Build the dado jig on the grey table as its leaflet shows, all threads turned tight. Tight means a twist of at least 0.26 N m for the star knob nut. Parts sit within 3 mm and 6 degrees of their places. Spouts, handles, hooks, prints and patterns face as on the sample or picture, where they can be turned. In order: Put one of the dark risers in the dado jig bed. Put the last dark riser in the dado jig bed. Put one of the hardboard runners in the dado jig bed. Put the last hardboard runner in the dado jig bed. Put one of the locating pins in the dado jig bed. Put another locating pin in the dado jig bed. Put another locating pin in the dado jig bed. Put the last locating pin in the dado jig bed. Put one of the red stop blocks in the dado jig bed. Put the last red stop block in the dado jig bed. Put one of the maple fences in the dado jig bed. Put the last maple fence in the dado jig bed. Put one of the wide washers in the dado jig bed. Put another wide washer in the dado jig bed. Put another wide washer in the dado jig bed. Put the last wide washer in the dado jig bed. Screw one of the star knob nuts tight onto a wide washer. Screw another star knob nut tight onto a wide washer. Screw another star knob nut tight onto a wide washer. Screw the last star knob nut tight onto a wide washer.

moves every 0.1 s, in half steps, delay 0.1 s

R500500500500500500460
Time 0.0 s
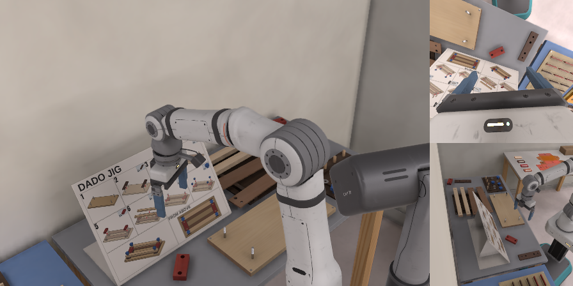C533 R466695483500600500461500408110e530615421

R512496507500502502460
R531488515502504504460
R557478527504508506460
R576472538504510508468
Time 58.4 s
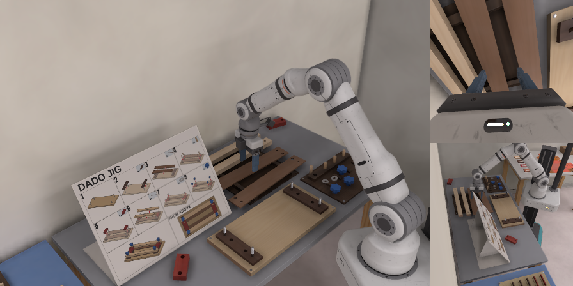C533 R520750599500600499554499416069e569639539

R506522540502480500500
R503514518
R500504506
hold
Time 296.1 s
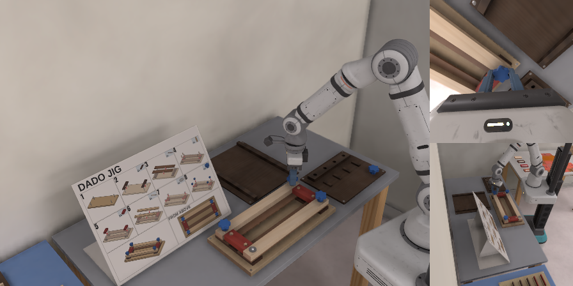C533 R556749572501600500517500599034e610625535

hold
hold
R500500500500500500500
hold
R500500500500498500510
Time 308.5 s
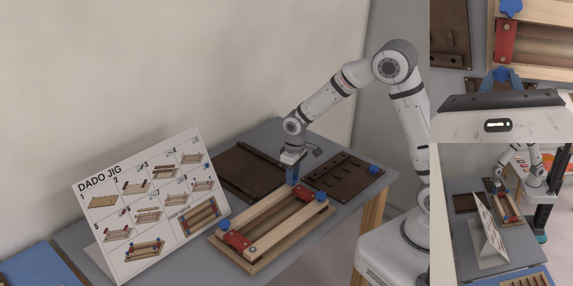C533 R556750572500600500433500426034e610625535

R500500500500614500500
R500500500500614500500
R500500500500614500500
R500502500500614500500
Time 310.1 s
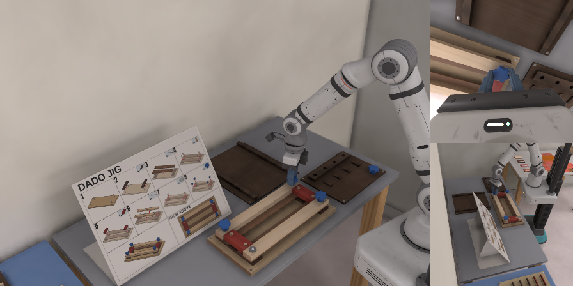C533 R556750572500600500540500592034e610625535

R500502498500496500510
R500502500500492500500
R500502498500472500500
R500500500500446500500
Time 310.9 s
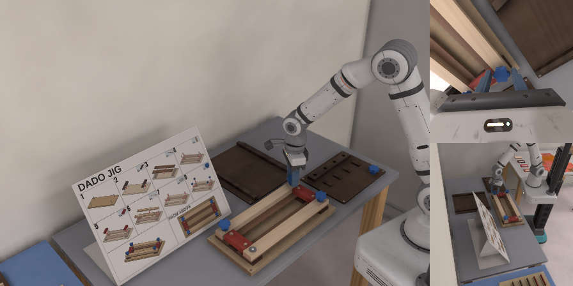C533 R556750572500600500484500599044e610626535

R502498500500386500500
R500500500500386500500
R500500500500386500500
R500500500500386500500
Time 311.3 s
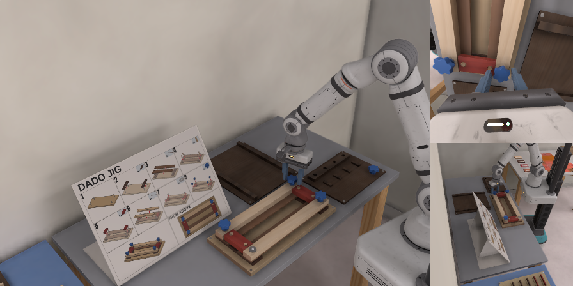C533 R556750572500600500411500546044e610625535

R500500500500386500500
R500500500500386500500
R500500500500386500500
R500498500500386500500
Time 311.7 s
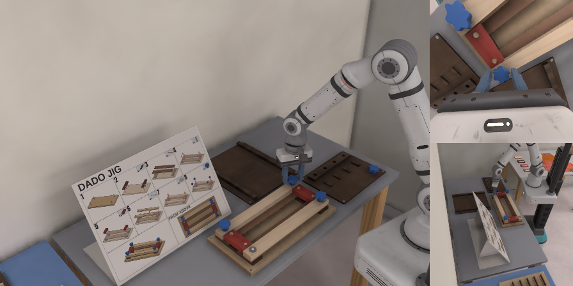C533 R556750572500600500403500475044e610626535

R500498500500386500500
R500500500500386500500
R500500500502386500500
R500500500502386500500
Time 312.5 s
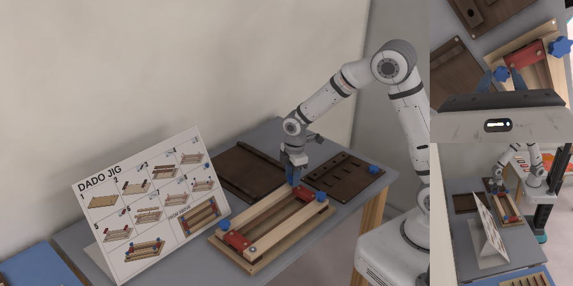C533 R556750572501600500542500409044e610626535

R500500500500462500500
R500500500
R502500500500498500500
hold
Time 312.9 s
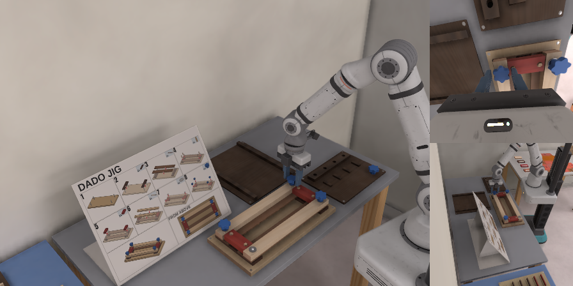C533 R556750572501600500562500422044e610626535

R500500500
hold
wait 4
R500500500500502500487
R500500500500512500500
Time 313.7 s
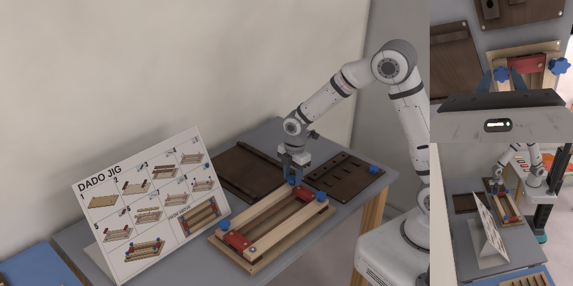C533 R556750572501600500562500422044e610626535

R500500500500548500500
R500500500500588500500
R500500500500610500500
R500500500500614500500
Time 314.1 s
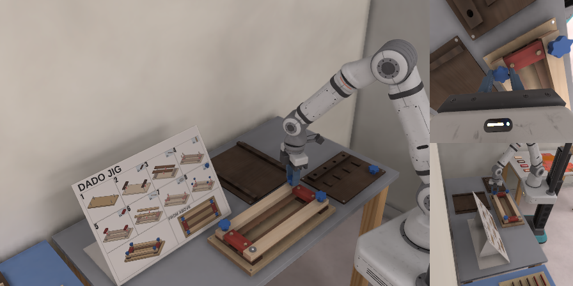C533 R556750572501600500533500405035e610626535

R500500500500614500500
R500500500500614500500
R500500500500614500500
R500500500500614500500
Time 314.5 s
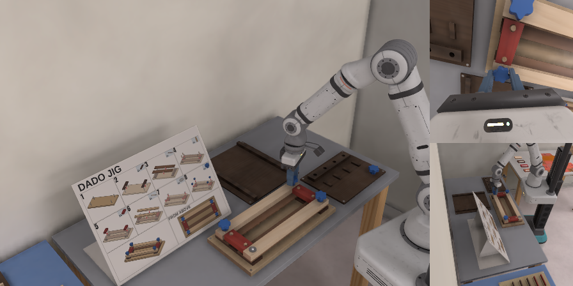C533 R556750572501600500443500418035e610626535

R500500500502614500500
R500500500502616500500
R500500500500614500500
R500500500500614500500
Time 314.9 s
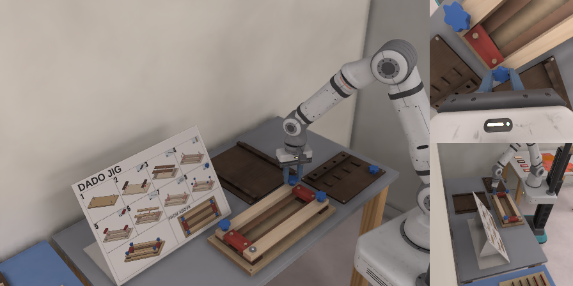C533 R556750572501600500401501487035e610626535

R500500500500614500500
R500500500500614500500
R500500500500614500500
R500500500500614500500
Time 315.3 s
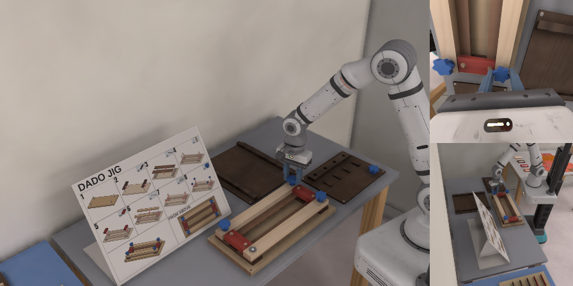C533 R556750572501600500417501556035e610626535

R500500500500616500500
R500500498500610500500
R500500498500584500500
R500500500500470500500
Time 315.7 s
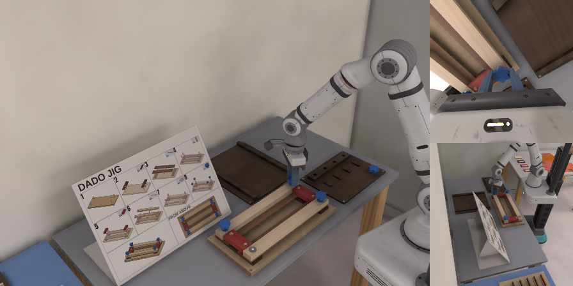C533 R556750572501600500491500600035e610626535

hold
R500500500500472500500
hold
hold
R500500500500510500500
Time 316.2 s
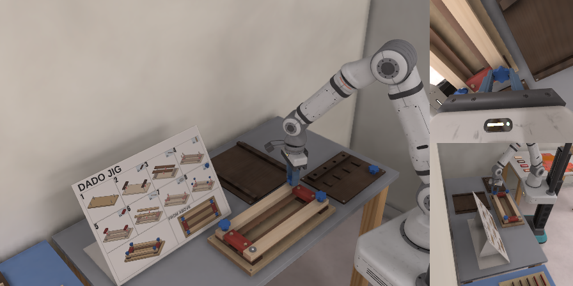C533 R556750572501600500473500596034e610626535

R500500500500520500500
R500500500500518500500
hold
hold
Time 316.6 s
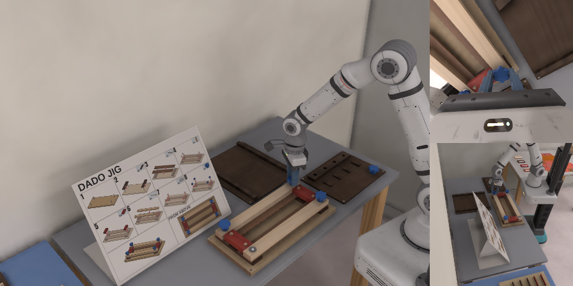C533 R556750572501600500480500598034e610626535

R500500500500504500512
hold
hold
hold
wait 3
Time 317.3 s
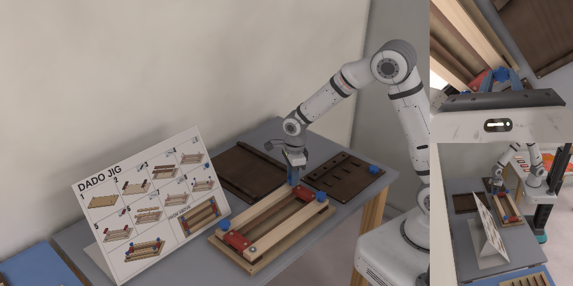C533 R556750572501600500481500598034e610626535

hold
R500496500
R500480500
R502462500
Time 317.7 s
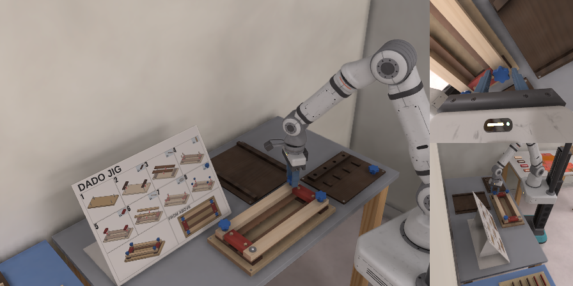C533 R556750572501600500482500598046e610626535

R520448505500490500500
R541446514500478500500
R561460521500468500500
R571478525500464500500
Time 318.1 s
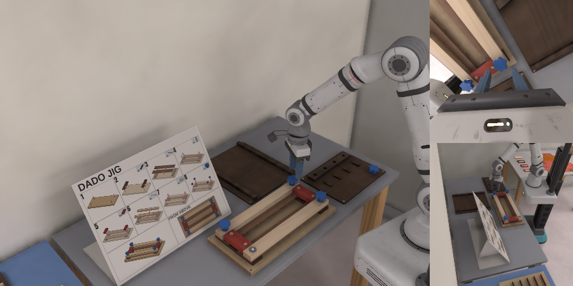C533 R560740573500600500475500597046e617622532

R577490528500464500500
R577494528500464500500
R577496528500464498500
R577500528500464498500
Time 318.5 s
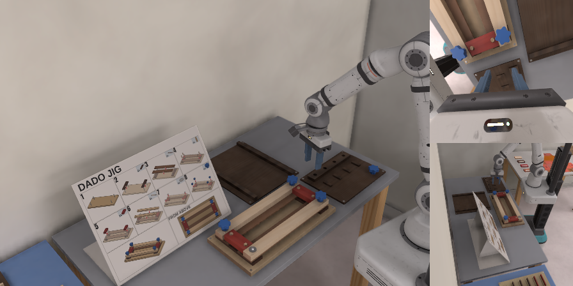C533 R576737579500600500451500587046e627618530

R577500528500464500500
R577500528500464500500
R577500526500464498500
R577500528500464498500
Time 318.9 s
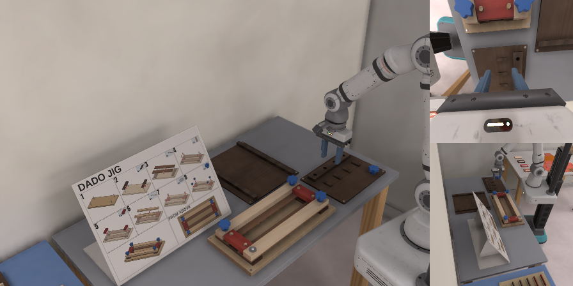C533 R592737584500600500430500571046e634617530

R577500528500464498500
R577500528500464500500
R577502528500464500500
R577506528502464498500
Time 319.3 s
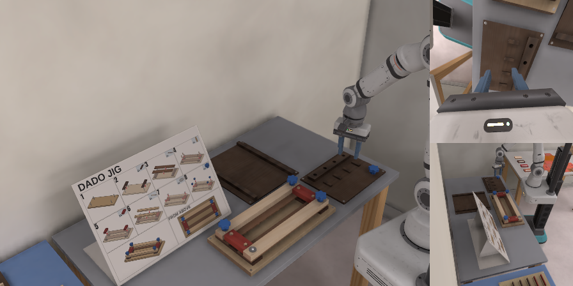C533 R606737590500600499415501553046e639616530

R577512528502464498500
R575520526500464498500
R571536525500464500500
R563550523500464500500
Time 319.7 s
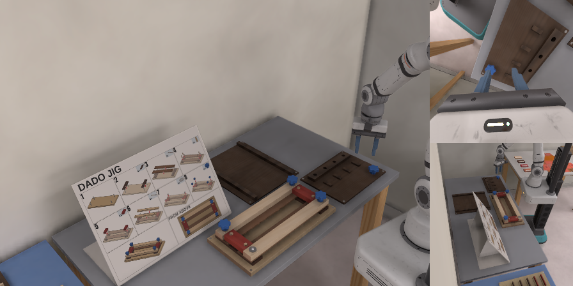C533 R625740596500600499403500526046e643617533

R543556514500470498500
R524552507500478498500
R508532502
hold
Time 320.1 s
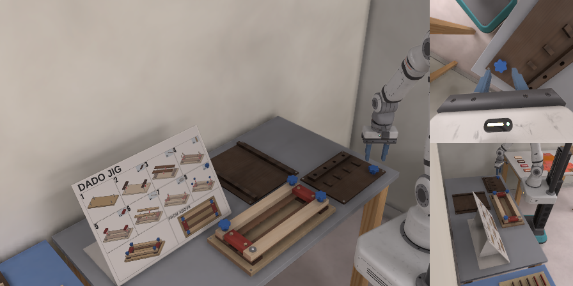C533 R634751599500600499400500504046e644620543

hold
hold
R500522498
R498544498502500500500
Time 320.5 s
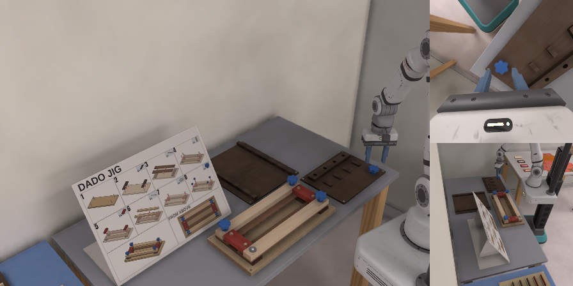C533 R634752599500600499400500503046e644620544

R498548500
R500538500
R502522498
hold
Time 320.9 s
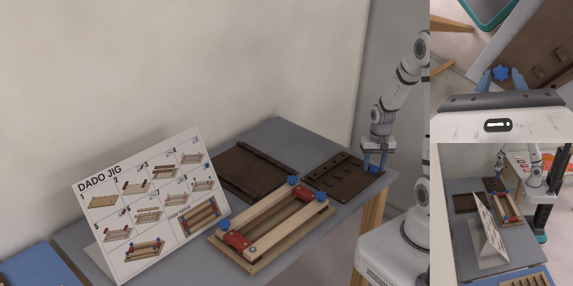C533 R634761599500600500400500503046e642623551

R500500500
hold
R500500500500500500460
R500500500500500500460
R500498500500500500460
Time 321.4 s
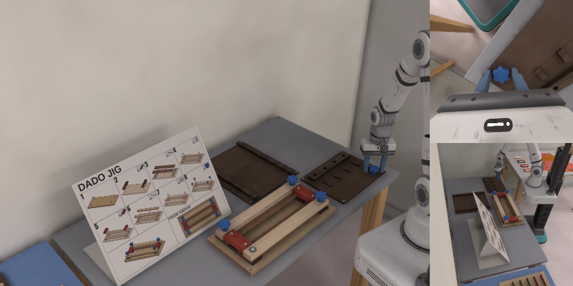C533 R634762599500600500400500503046e642624552

R500498500500500500463
hold
hold
R500496500
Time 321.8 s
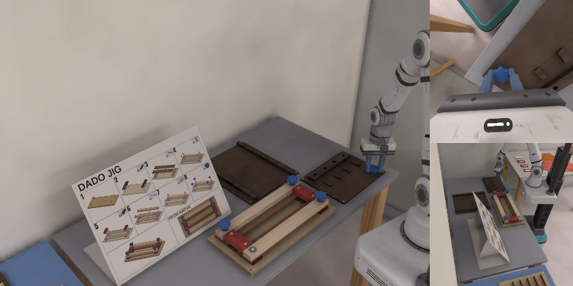C533 R634762599500600500400500503033e642624552

R500480500
R498458498500498500500
R490430492500488500500
R477412481500478500500
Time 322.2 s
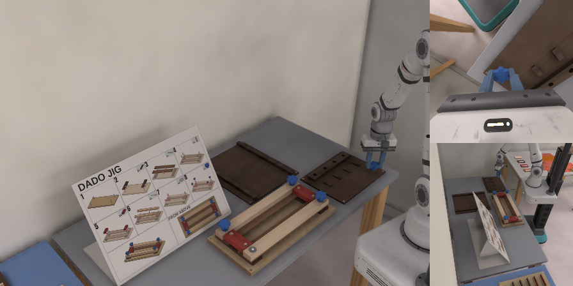C533 R634756599500600500400500502033e643622548

R458420462500468500500
R440442447498464500500
R429466439498462500500
R425480436500460502500
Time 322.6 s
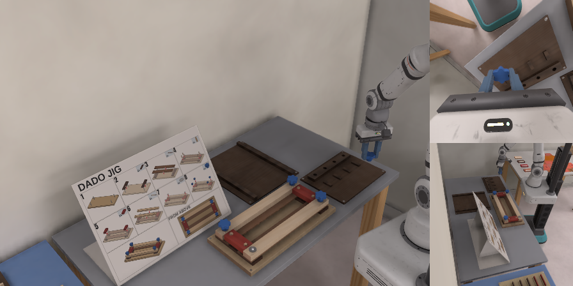C533 R624741590501600500402501478033e643616530

R425492432500460502500
R423496432498462500500
R423500432498462500500
R423502434498462502500
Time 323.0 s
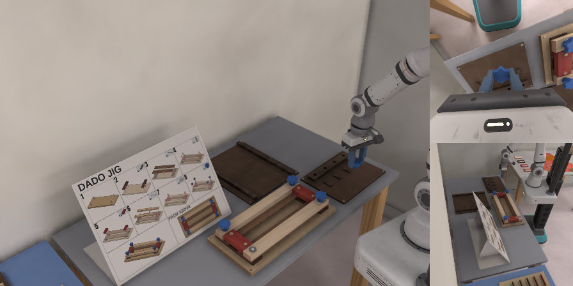C533 R610739578501600500411501455033e642615521

R425502432500462502500
R423502432500460502500
R423502432498460502500
R423500434498462500500
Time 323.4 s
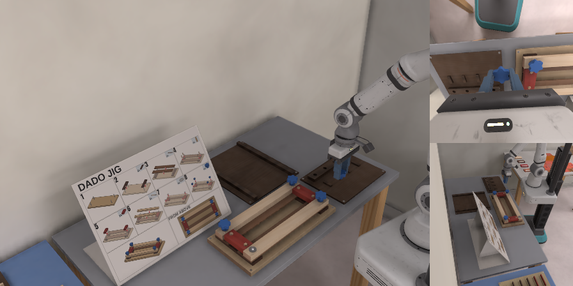C533 R593739562501600501430501429033e641614518

R423502434498462500500
R423502432498460502500
R423502432498460502500
R423502432500462500500
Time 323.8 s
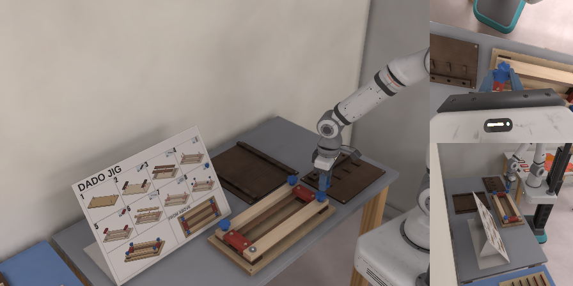C533 R577739548501600500453501412033e635615517

R423502432500462500500
R423502434498462502500
R423502434498462502500
R423502432500462500500
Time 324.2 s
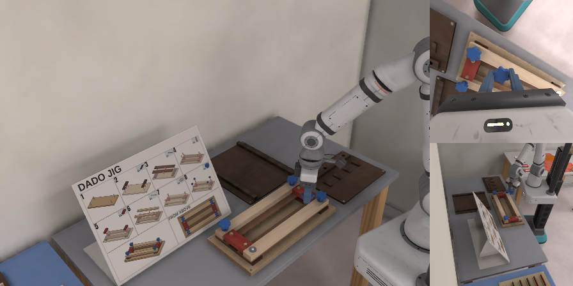C533 R561739534501600500479501402033e627616516

R423502432500460500500
R423502434498460502500
R423502434498462502500
R423502432500462500500
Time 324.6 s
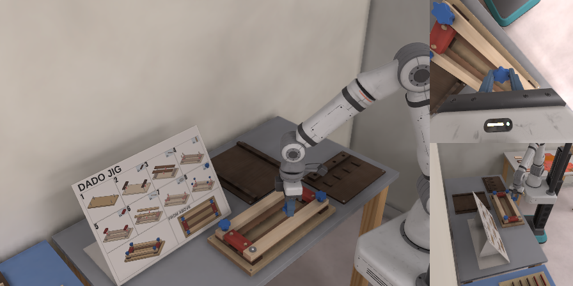C533 R547739522500600501504501400033e616620513

R425502432500462500500
R425504434498462500500
R425508434498462502500
R429516437500462502500
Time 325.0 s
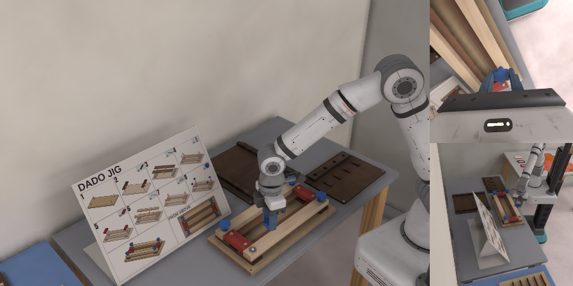C533 R529740506501600500535500406033e604625508

R444524449500468500500
R462530466500478500500
R481520485498488502500
hold
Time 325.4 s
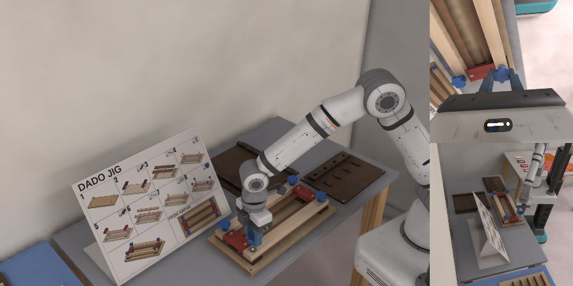C533 R519744497501600501553500415033e593631503

R502500500500500500500
hold
hold
hold
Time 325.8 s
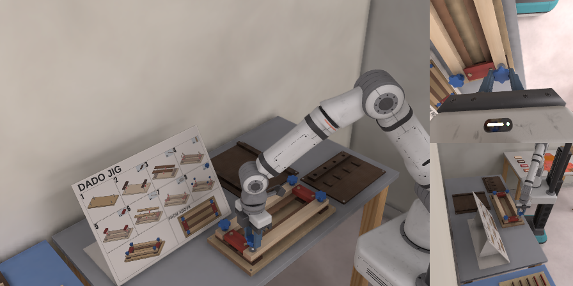C533 R518745496500600500554500416033e592632503

R502502500
R500508500
R500512500
R500512502
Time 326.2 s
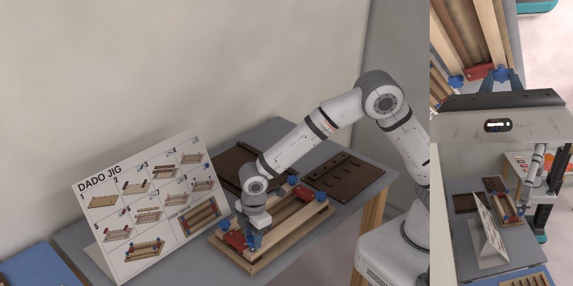C533 R518746496500600500554500416033e592632503

R502512502
R502510500
hold
hold
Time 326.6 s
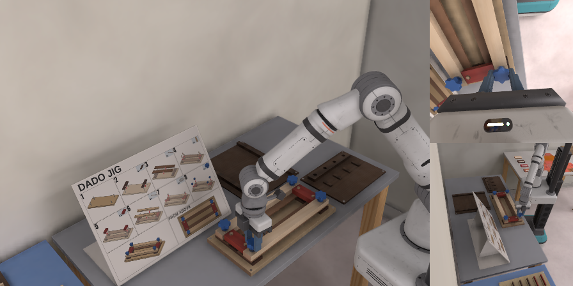C533 R518749496501600501554500416033e591633503

hold
R500500500500528500500
R500500500500558500500
R500500500500586500500
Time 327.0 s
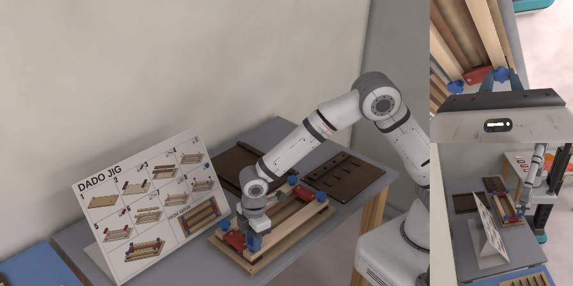C533 R518749496501600500542500409033e590633503

R500498500500604500500
R500498500500612500500
R500498500500614500500
R500498500500614500500
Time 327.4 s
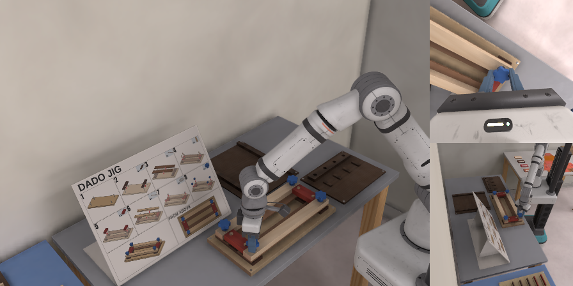C533 R518749496500600500469500405033e590633503

R500498500500616500500
R500498500500616500500
R500498500500614500500
R500498500500614500500
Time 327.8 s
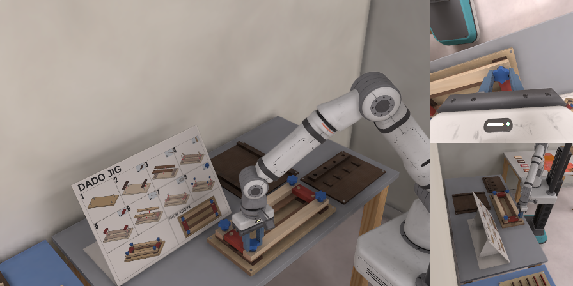C533 R518749496500600500409500460033e590633503

R500498500500614500500
R500498500500614500500
R500498500500616500500
R500498500500616500500
